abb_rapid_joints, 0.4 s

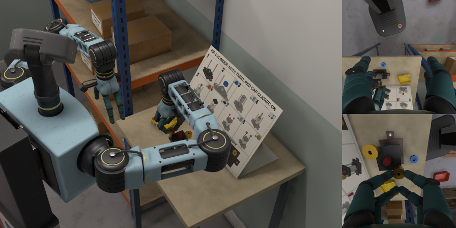R joints 87 34 -87 107 88 -88 -89, 440 -68 130, 3 8 -100, -95 31 0, 18, tips 19 -17 130, 19 17 131, -19 6 127, -19 -6 127. L joints 91 32 -69 131 105 -106 -5, 290 67 232, 0 0 -100, 27 96 0, 112, tips 19 66 131, 19 -66 131, -19 -66 131, -19 66 131. Torso joints 660. Base. Camera -340 -859 1255, 51 51 -69, 71 -70 1
T_ROB_R: MoveAbsJ [87.2,34.1,-86.6,106.7,88.0,-87.6,-89.3], vmax, fine, tool0;
T_ROB_R: g_MoveTo 18.0;
T_ROB_R: Set_thumb [18.8,-17.4,130.4];
T_ROB_R: Set_index [18.6,16.8,130.7];
T_ROB_R: Set_middle [-18.6,5.6,126.6];
T_ROB_R: Set_ring [-18.6,-5.6,126.6];
T_ROB_L: MoveAbsJ [91.3,32.0,-69.0,130.8,105.2,-105.5,-4.6], vmax, fine, tool0;
T_ROB_L: g_MoveTo 111.7;
T_ROB_L: Set_thumb [18.6,66.0,131.1];
T_ROB_L: Set_index [18.6,-66.1,131.0];
T_ROB_L: Set_middle [-18.6,-66.1,131.0];
T_ROB_L: Set_ring [-18.6,66.0,131.1];
Set_torso [660.3];
Set_base [0.0,0.0,0.0];

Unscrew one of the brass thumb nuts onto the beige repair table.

T_ROB_R: MoveAbsJ [87.2,33.8,-86.8,106.4,91.9,-89.4,-143.4], vmax, fine, tool0;
T_ROB_R: g_MoveTo 3.1;
T_ROB_R: Set_thumb [18.7,-4.6,125.7];
T_ROB_R: Set_index [18.6,-3.8,121.7];
T_ROB_R: Set_middle [-18.6,-3.9,121.7];
T_ROB_R: Set_ring [-18.6,3.9,121.7];
T_ROB_L: MoveAbsJ [91.0,32.1,-69.2,131.0,104.8,-105.4,-4.7], vmax, fine, tool0;
Set_torso [662.2];
Set_base [0.0,0.1,0.0];
